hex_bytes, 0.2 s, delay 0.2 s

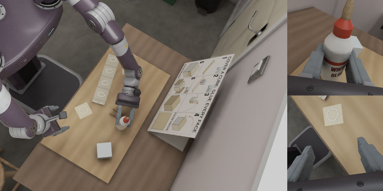R -175 999 234, 31 88 35, 53 14 -83, 80. L 80 1030 232, -15 25 -96, -99 -12 12, 41. Base. Camera 1136, 15 93 33, 99 -16 0

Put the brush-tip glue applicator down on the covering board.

8008008008008008002587667EF82D800800800AC4800800800
